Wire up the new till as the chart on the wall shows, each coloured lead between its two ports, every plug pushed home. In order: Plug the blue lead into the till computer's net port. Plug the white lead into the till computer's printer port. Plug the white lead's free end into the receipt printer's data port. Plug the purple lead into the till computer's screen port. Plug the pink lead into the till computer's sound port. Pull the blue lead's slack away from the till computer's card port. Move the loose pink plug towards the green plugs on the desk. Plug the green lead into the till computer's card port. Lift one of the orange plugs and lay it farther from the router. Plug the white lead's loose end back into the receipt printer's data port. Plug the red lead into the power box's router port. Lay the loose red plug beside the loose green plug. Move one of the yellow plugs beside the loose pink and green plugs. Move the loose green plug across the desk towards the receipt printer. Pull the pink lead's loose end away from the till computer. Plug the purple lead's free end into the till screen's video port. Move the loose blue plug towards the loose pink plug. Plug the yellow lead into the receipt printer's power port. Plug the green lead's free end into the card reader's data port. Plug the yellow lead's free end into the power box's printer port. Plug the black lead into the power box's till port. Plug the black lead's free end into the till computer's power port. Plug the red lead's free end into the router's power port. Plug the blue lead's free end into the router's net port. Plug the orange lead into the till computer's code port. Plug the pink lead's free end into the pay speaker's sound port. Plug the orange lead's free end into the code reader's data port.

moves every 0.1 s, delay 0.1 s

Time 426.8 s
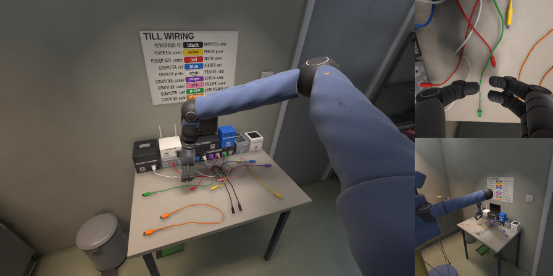C533 R476654404484599496525500403016t500480659i515518660m485519660e591531379 E483532

R557498513500502501500e551504483
R558497513499502501500e550504481
R554497512499503501500e545505481
R550496512500503500500e541504481
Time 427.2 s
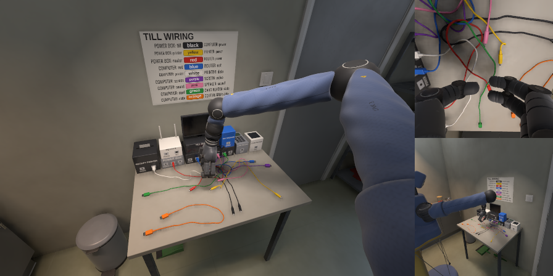C533 R501654410481598496521500402016t500480659i515519660m485519660e612532370 E483532

R543496509500502500500e531504484
R533496507e524502487
R521497504500501500500
R510498502
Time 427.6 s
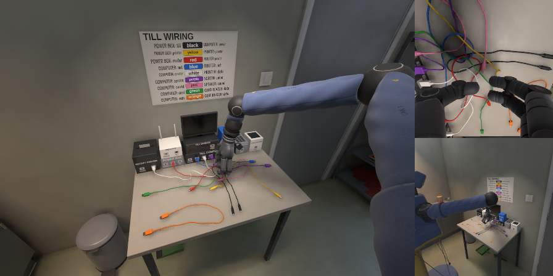C533 R517653414480598496519500402016t500480659i515519660m485519660e623533364 E483532

R504498500
hold
hold
hold
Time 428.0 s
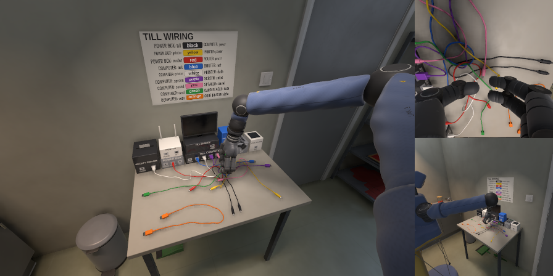C533 R519653415480598496518500402016t500480659i515519660m485519660e624533364 E483532

hold
R503503500500500498500
R508508501501499497500t500501500i500499500m500499500
R515516502501498494500
R521522502502498491500i500500501m500500501
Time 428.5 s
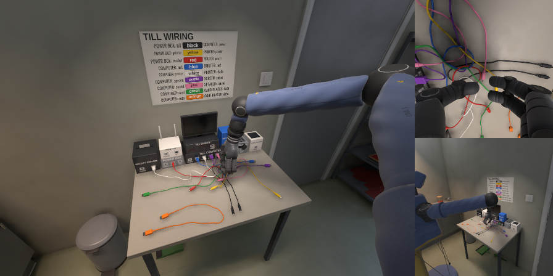C533 R523657415484599497520500402015t500480659i515518660m485518660e623534365 E483532

R523526503503498490500i500500501m500499500
R523526503503498490500e490505507
R519524502502498492500i500499500e490506507
R512520501501498495500e492508506
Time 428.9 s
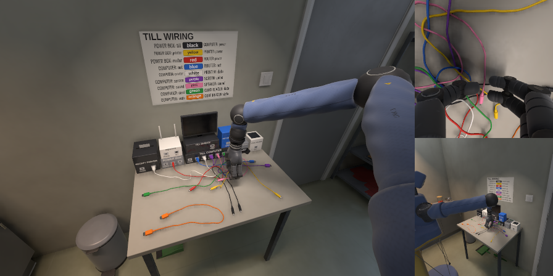C533 R533668417497600499522500403015t500481659i515518661m485518660e619536367 E483532

R506517499501499497500e494509505
R501513499e495507504
R499508499
R500504499
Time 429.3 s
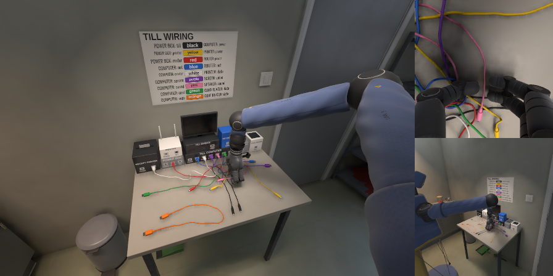C533 R535674417500600500523500403014t500481659i515518660m485517660e617538369 E483532

hold
R500499499
Rt500504500i500495500m500496500
Rt500505500m500495500
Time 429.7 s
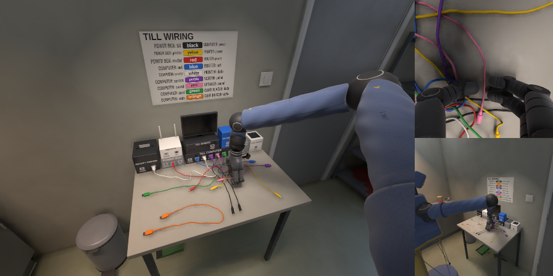C533 R535675417500600500523500403013t500482659i515517660m485517660e617538369 E483532

Ri500495500
Rt500504500i500494500m500495500
Rt500504500i500495500m500495500
Rt500504500i500494500m500495500
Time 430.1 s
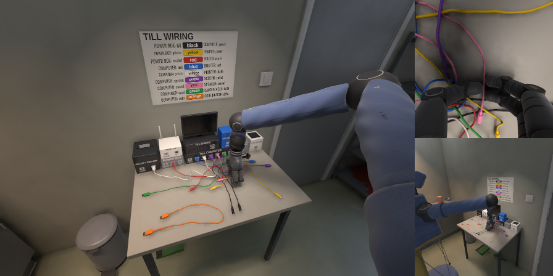C533 R535675417500600500523500403001t500487659i515510661m485511660e617538369 E483532

Rt500504500i500494499m500495500
Rt500505499i500494499m500495499
Rt500500499m500494499
Rt500501499i500498499m500498499
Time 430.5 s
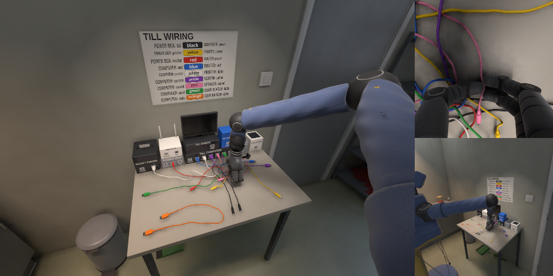C533 R535675417500600500523500403000t500488660i515507661m485508661e617538369 E483532

Rt500505497i500496497m500497498
Rt500508495i500494496m500495496
Rt500509495i500493496m500494496
hold
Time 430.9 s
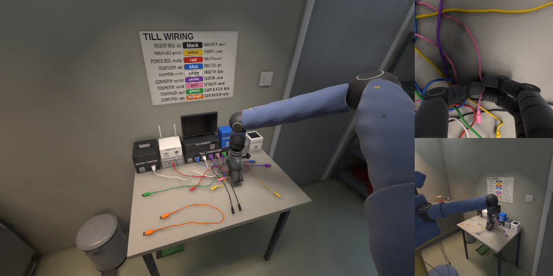C533 R535675417500600500523500403000t500489659i515506660m485507660e617538369 E483532

hold
hold
hold
R499495499
R500491499
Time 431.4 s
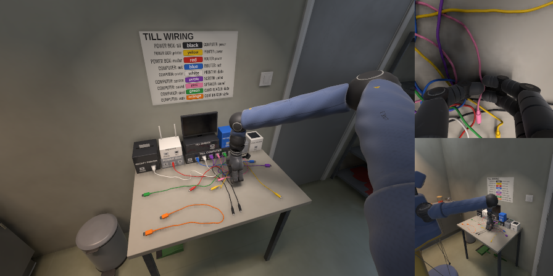C533 R535675417500600500523500403000t500489659i515506660m485507660e617538369 E483532

R501484499500498500500
R504479499500495500500
R507472500500490500500
R510468500500486500500
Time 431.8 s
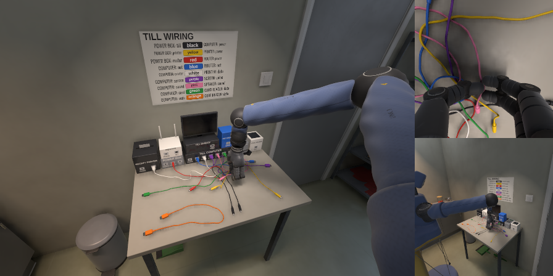C533 R537667417500600500531500405000t500489659i515506660m485506660e620534366 E483532

R512468501500484500500e510482490
R511471501500485500500
R508478501500489499500
R504486500500493499500
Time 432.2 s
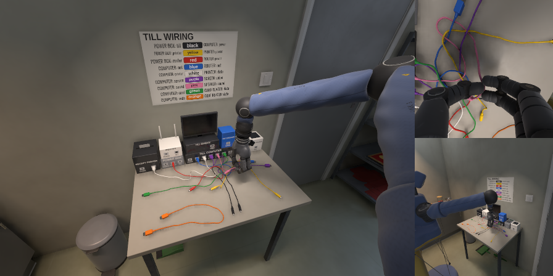C533 R541655418500600500549501413000t500489659i515506660m485506660e624527362 E483532

hold
hold
hold
R500498499500500500500
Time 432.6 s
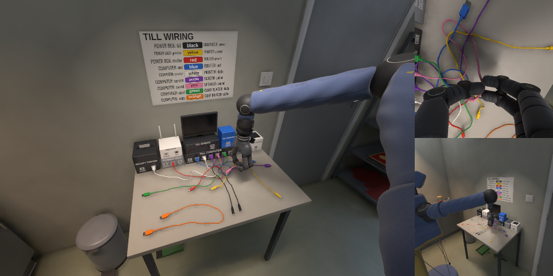C533 R542654418500600500552500415000t500489659i515506660m485506660e624527362 E483532

hold
hold
hold
hold
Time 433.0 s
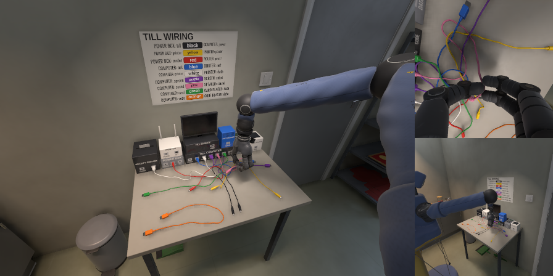C533 R542654418500600500552500415000t500489659i515506660m485506660e625527362 E483532

R501498497500493500500
R504498494500485500500
R509498491500474500500
R514498488500464500500e512496491
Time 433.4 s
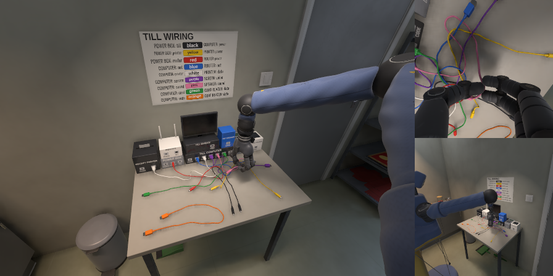C533 R544654417500600500569500427000t500489659i515506660m485506660e627526360 E483532

R516499487500458501500e518506489
R515500487500457501500e520512489
R516504487499456500500
R515505489500456500500
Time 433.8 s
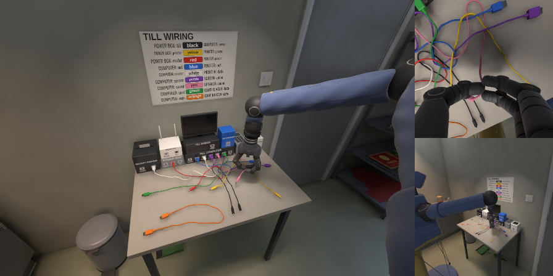C533 R550655412500600500598500482000t500489659i515506660m485506660e633528356 E483532

R514509490500457500500e515513492
R513511491500462500500e514519494
R510516495500473500500e508517498
R506519500500484500500e501511502
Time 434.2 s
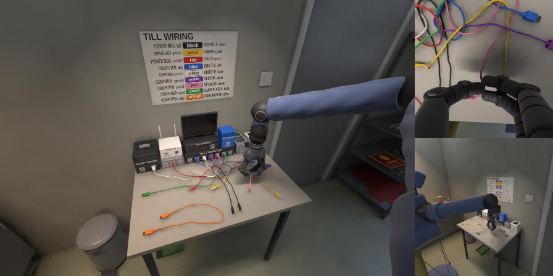C533 R556660409500600500594500535000t500489659i515506660m485506660e639533353 E483532

R503523503500492500500
R500522504e499519505
R499519504e501523504
R500516503e499519504
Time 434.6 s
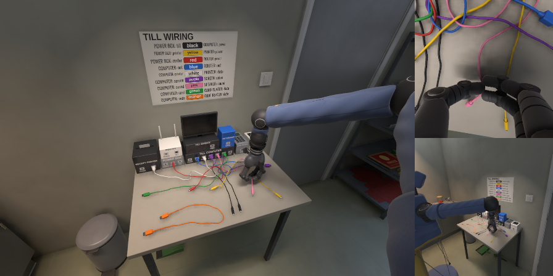C533 R557670411500600499591500542000t500489659i515506660m485506660e638539355 E483532

R500510501
R499505500
hold
hold
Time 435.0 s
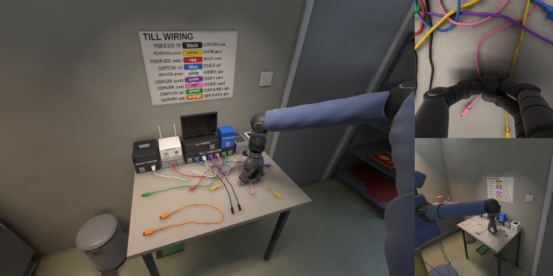C533 R557674411500600500591500541000t500489659i515506660m485506660e637542356 E483532

hold
Rt500506496i500495497m500497498
Rt500500498i500502498m500503499
Rt500493499i500510499m500510500
Rt500490500i500513500m500512501
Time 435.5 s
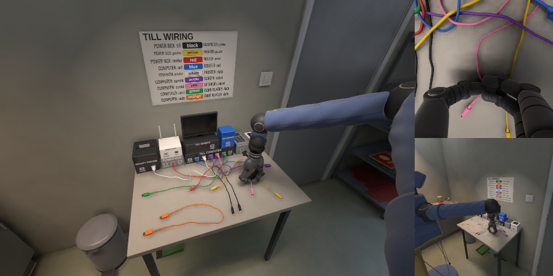C533 R557674411500600500591500541000t500489658i515507659m485507659e638542356 E483532

Rt500490501i500512501m500512501
Rt500495501i500506501m500506501
Rm500502500
hold
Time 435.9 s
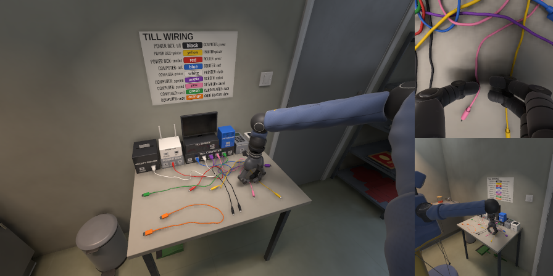C533 R557674411500600500591500541018t500479659i515519660m485519660e638542356 E483532

Rt500501500
hold
R500497499
R500494499
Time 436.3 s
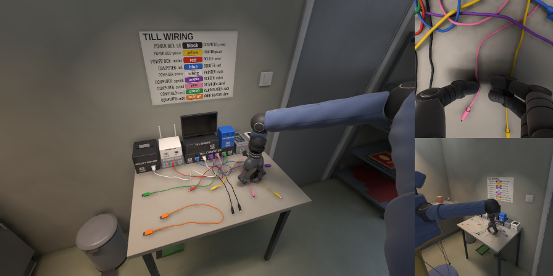C533 R557674411500600500591500541017t500480659i515519660m485519660e638542356 E483532

R499489499
R499483499500502500500
R501479501500508500500t500499500
R503478503499516499500
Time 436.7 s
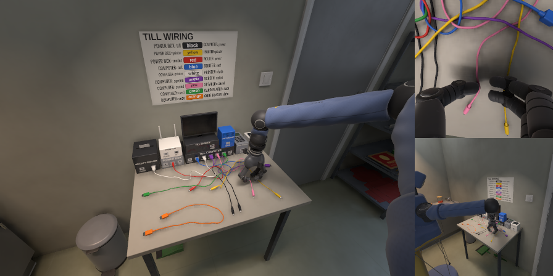C533 R557668412499600500593500537017t500480659i515519660m485519660e639540354 E483532

R505480504499525499500t500498500i500501500m500501500
R506483507499534499500e502498498
R508485508498541499500t500498500i500502500m500502500e503501498
R507485508498543500500i500502500m500502500e503502498
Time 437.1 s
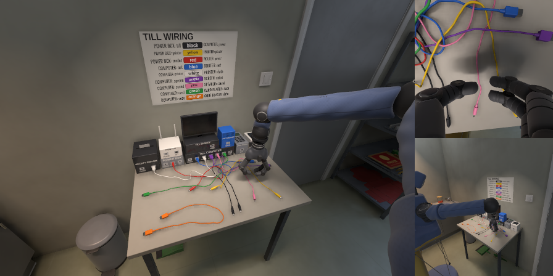C533 R560661415500600498600500491020t500478659i515520660m485520660e640539353 E483532

R508486508498545500500t500498500i500502500m500502500e504503497
R508487509498544500500i500502500e504502497
R508490508499544500500
R508492508499544500500
